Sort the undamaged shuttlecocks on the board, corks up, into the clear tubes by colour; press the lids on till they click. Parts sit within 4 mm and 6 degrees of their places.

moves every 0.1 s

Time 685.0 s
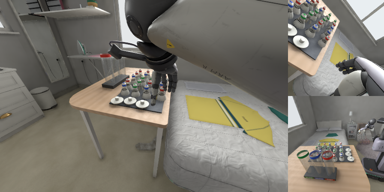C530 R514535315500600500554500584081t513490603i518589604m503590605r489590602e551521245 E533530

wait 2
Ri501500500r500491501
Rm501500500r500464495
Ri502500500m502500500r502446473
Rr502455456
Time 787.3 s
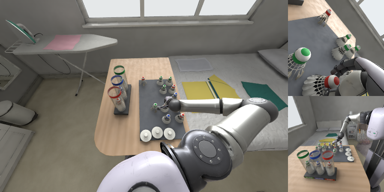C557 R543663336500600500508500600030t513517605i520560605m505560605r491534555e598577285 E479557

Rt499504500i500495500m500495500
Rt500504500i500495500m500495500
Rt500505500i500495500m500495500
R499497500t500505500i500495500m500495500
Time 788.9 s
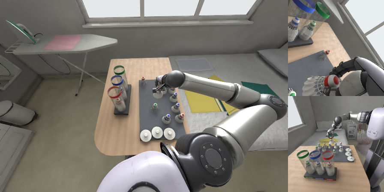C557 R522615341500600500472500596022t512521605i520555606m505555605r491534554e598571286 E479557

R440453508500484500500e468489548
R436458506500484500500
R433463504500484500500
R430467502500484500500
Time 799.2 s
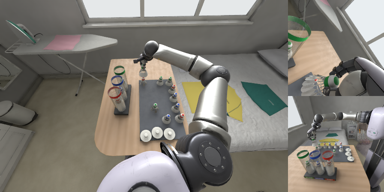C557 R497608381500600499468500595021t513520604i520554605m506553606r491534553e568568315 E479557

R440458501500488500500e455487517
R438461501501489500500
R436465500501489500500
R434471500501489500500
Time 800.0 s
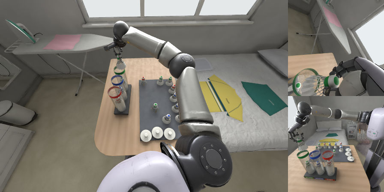C557 R460593383500600499448501586021t513520604i520554605m506553606r491534553e536560321 E479557

R479512499
R490511499
hold
R499504499
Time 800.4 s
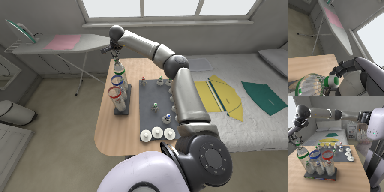C557 R457597383500600500448500585021t513520604i520554605m506553606r491534553e531561321 E479557

R499501498
hold
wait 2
R500500500
R500502502
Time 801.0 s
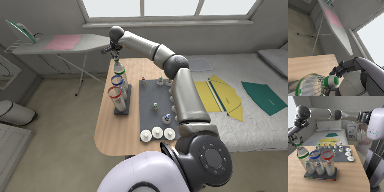C557 R457597383500600500448500585021t513520604i520554605m506553606r491534553e531562321 E479557

R500504502
R499505501
R499505499
R499506498
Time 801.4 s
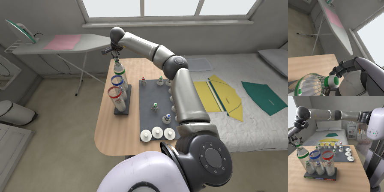C557 R457599384500600500448500585021t513520604i520554605m506553606r491534553e531562321 E479557

R500509498
R500515498501499500500
R500525498
R500535497502500500500
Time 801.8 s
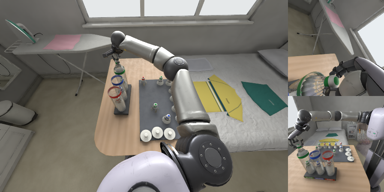C557 R457603383500600500448500585021t513520604i520554605m506553606r491534553e532564322 E479557

R500538497502500500500
R500536497
R499524497
R499513498501500500500
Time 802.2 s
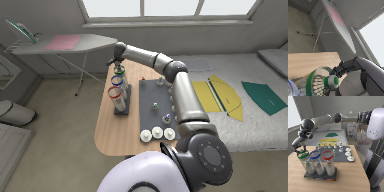C557 R457615383500600502448499585021t513520604i520554605m506553606r491534553e533569322 E479557

hold
hold
hold
hold
Rt500502500m500498499
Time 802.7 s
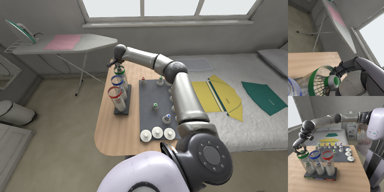C557 R457616383500600502448498585021t513520604i520554605m506553606r491534553e533569322 E479557

R500498499t500501500i500499500m500499500
R500496499t500498500i500502500m500502500
R501493499t500497500i500503500m500503500e502502500
R507488500t500496500i500505500m500505500
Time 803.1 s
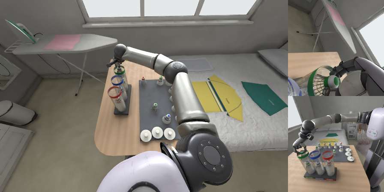C557 R457615383500600502448498585025t513518605i520555605m506555606r491534553e533569322 E479557

R517485503499501500500t500493500i500509500m500511500r500500501
R534487507499504500500t500489500i500514501m500515500
R550493512499507500500t500493499i500512500r500500502
R561503514499510500500t500496500m500507499
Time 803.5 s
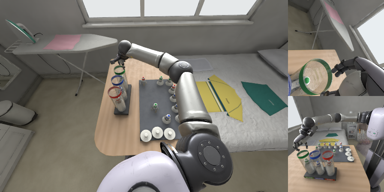C557 R465612385500600502450499587047t513509605i520568606m506569606r491534554e540568322 E479557

R566512516499512500500
R567519516499514500500
R566524516499514500500
R565528515499514500500
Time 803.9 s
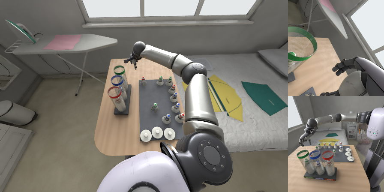C557 R486617391500600500463499593050t512508605i520571605m506571605r491534555e552570320 E479557

R564531515499514500500e531515490
R563533515500514500500
R562535515500514500500
R561536515500514500500
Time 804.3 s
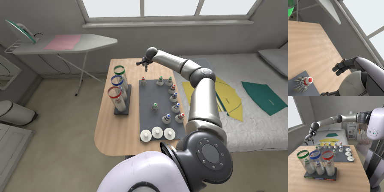C557 R505627396500600500477500597050t512508605i520571605m506571605r491534555e561574318 E479557

R560538514500514500500
R559541513500514499500
R558542513500513499500
R554542512500513499500
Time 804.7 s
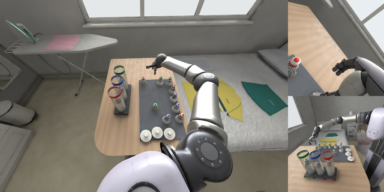C557 R524640401500600499492501600050t512508605i520571605m506571605r491534555e565578316 E479557

R549541511501512500500
R538535509501509500500
R527528506
R515517503
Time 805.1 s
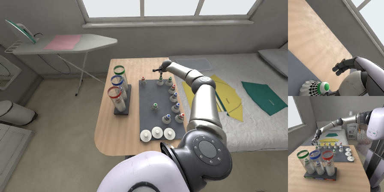C557 R538652404500600500503500600050t512508605i520571605m506571605r491534555e565583315 E479557

hold
hold
R500500499
hold
hold
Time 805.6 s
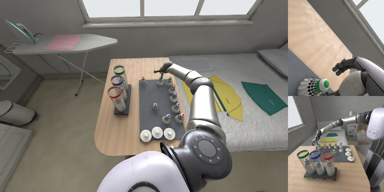C557 R539654405500600500503500600050t512508605i520571605m506571605r491534555e564584315 E479557

R500509499t500505500i500494500m500495500
R501519498
R501525498t500506500m500495500
R500523499t500504500i500495500m500495500
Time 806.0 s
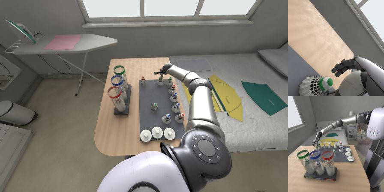C557 R540659405500600500503500600041t513512605i520565605m506567605r491534555e563586315 E479557

R499515499t500504500i500495500m500495500
R499508499t500504500m500495500
Rt500504500i500496500m500495500
Rt500505500i500496500m500495500
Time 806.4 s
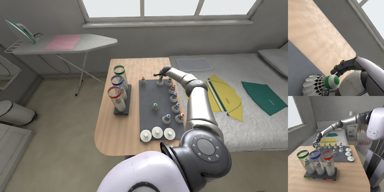C557 R540663405500600500503500600031t513517605i520560605m506561605r491534555e560588316 E479557

Rt500505500i500496500m500495500
Rt500505500i500496500m500495500
Rt500505500i500496500m500495500
R499497499t500501500i500496500m499500500
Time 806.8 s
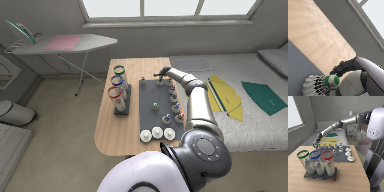C557 R540663405500600500503500600022t513521605i520556605m506556605r491534555e560588316 E479557

R497487498i500495500m500501500e507497498
R492475497500498500500t500504499i499500500m500498499
R483459494500495500500t500505499r500500499
R472447492500492500500
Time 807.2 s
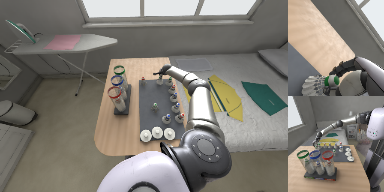C557 R538657404500600500501500600022t513521605i520555606m505556605r491534555e563586315 E479557

R463439489500490500500r500500498
R458437488500489500500
R454438486500488500500
R451440486500488500500
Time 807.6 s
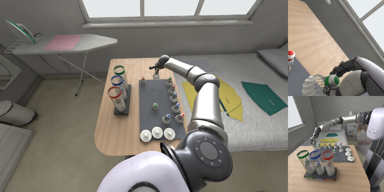C557 R526639401500600500490500600022t513522605i519556605m505556605r491534553e567578315 E479557

R449441485500488500500e494483504
R447443485500488500500e489483506
R445444485500488500500
R444445485500487500500
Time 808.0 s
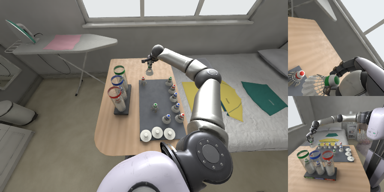C557 R510621397500600500478500597022t513522605i519556605m505556605r491534553e564572317 E479557

R443448484500487500500
R441450483500488500500
R440452482500488500500
R438455482500488500500
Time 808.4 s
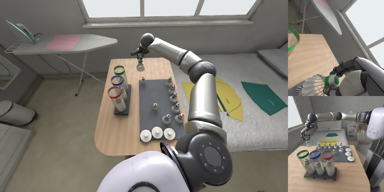C557 R492606392500600500465500594022t513522605i519556605m505556605r491534553e556566319 E479557

R435459482500488500500
R433464481500488500500e455487505
R432476481500489500500
R435488482500490500500
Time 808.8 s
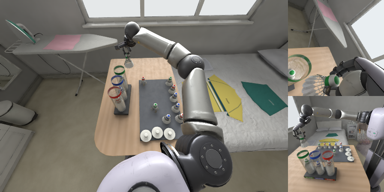C557 R472594387500600500453500588022t513522605i519556605m505556605r491534553e542561321 E479557

R446500485500493500500
R461508488
R477512492
R489511495
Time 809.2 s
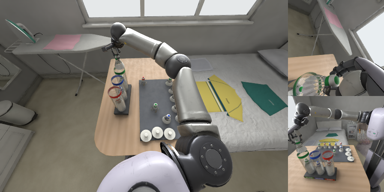C557 R458595383500600499448501585022t513522605i519556605m505556605r491534553e532561321 E479557

R496508497
hold
R499501499
hold
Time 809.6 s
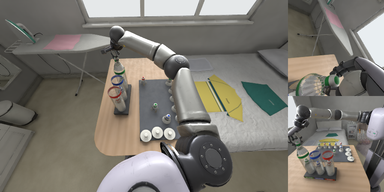C557 R457597383500600499448500585022t513522605i519556605m505556605r491534553e531561321 E479557

hold
hold
R500500499
R500501500
R500503500
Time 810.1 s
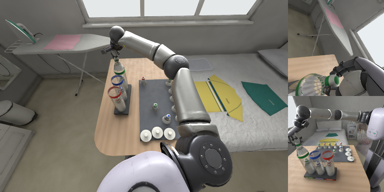C557 R457597383500600500448500585022t513522605i519556605m505556605r491534553e531562321 E479557

R499504500
R499506499
R499507499
R500510498501500500500
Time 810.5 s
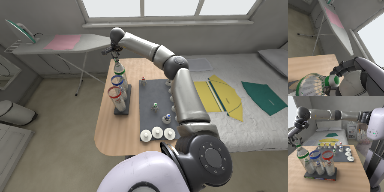C557 R456599383500600500448500585022t513522605i519556605m505556605r491534553e531562321 E479557

R500514498
R500525497502500500500
R500534497
R500539497502500501500
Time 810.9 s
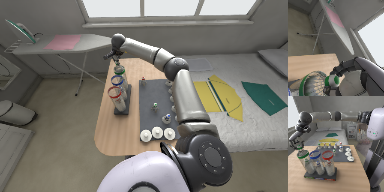C557 R457606383500600501448499585022t513522605i519556605m505556605r491534553e532565322 E479557

R500536497502500501500
R500525497
hold
hold
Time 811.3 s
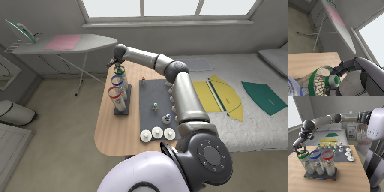C557 R457616383499600503448497585022t513522605i519556605m505556605r491534553e534569322 E479557

hold
hold
R499499499
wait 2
Rt500502500i500499500m500499500
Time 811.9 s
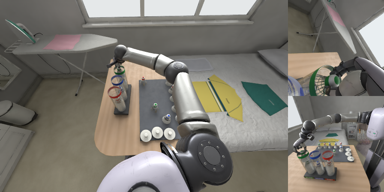C557 R457616383499600503448497585022t513522605i519556605m505556605r491534553e534569322 E479557

R500497499t500501500
R500495499t500499500i500501500m500501500
R501492498t500498500i500503500m500502500
R505486496t500496500i500504500m500504500e506498501
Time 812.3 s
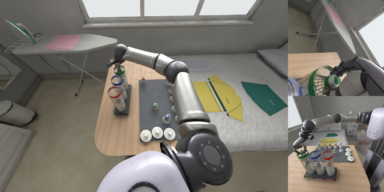C557 R457615383499600503448497585025t513520605i519557606m506558605r491534553e534569322 E479557

R512480493499500499500t500495500i500505500m500505500
R529481485499499499500t500489500i500511500m500511500r500500501
R545488478t500490500i500511500m500511500r500500502
R558498470499498500500
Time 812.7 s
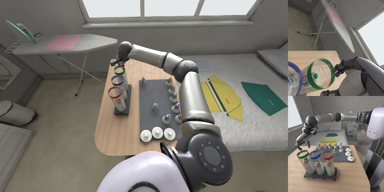C557 R466610378500600502447498585046t512510605i520568606m506568606r491534554e543568322 E479557

R563508466
R564516463498498499500
R562521461498498499500
R560524460498498499500e564511469
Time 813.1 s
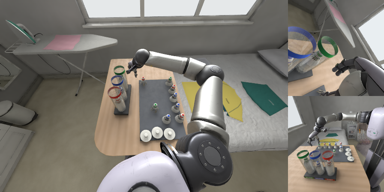C557 R486615368500600501445499584050t512508605i520570606m506571606r491534555e564568316 E479557

R559526459e561511464
R558527458499498500500e558511459
R557527457499497500500e553509455
R555529455e549509451
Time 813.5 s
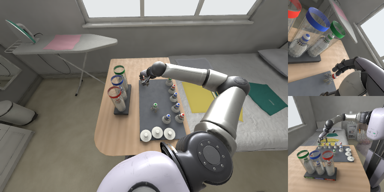C557 R504623355500600500443500582050t512508605i520570606m506571606r491534555e583571305 E479557

R553530454
R552531453500498499500
R550531453500498500500
R548531452500497500500
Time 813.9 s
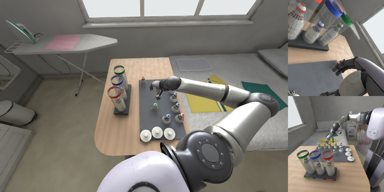C557 R521633341500600500442500581050t512508605i520570606m506571606r491534555e597573288 E479557

R547532450
R545533449
R542534448499498500500
R538534449
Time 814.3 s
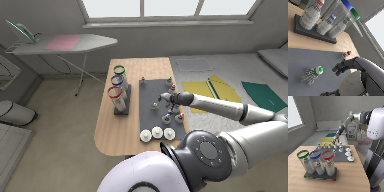C557 R535644326500600500440500580050t512508605i520570606m506571606r491534555e605572268 E479557

R533532452500498499500
R525529461
R517524471
R509516482499499500500
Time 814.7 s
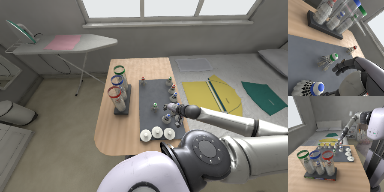C557 R543653314500600501439500579050t512508605i520570606m506571606r491534555e606570256 E479557

hold
hold
hold
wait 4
R498500501
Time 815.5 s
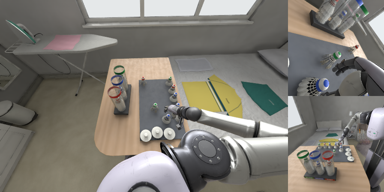C557 R544654312500600500438500579050t512508605i520570606m506571606r491534555e606569254 E479557

R498500502
hold
R499500501
hold
hold
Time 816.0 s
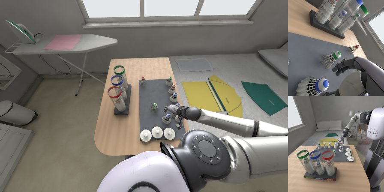C557 R544654313500600500438500579050t512508605i520570606m506571606r491534555e606569255 E479557

R499510499t500503500i500496500m500495500
R499519499
R499525499i500496500m500495500
R499524500t500503500i500495500m500494500
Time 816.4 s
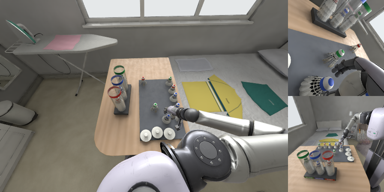C557 R544660312500600500438500579043t513510605i519566606m506566606r491534555e606572257 E479557

R499517500i500495500m500494500
Rt500504500i500494500m500494500
Rt500504500i500494500m500494500
Rt500505500i500494500m500494500
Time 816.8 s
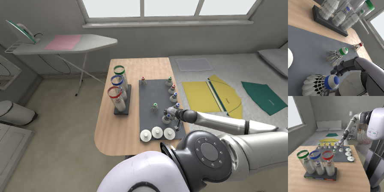C557 R544663312500600500438500579032t513514605i519559606m506558606r491534555e606574259 E479557

Rt500506500i500494500m500494500
Rt500506500i500494500m500494500
Rt500507500i500494500m500494500
R498498500t500504499i500494499
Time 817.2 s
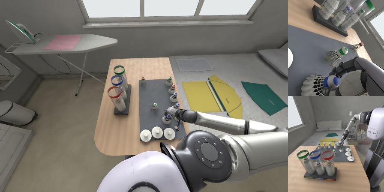C557 R544663313500600500438500579022t513519605i520553606m506553606r491534555e606574259 E479557

R498488504t500504499i500498499m500498499
R497476510t500505498r500500499
R492460518t500506499
R485447524t500505499
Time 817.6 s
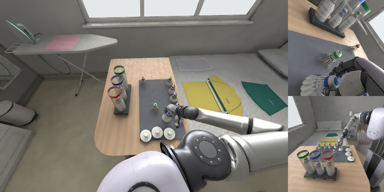C557 R543655316500600500439500579021t513519605i520553605m506553606r491534554e606571259 E479557

R478440528m500497499r500500499
R471437530500500500500
R465438531
R460440532
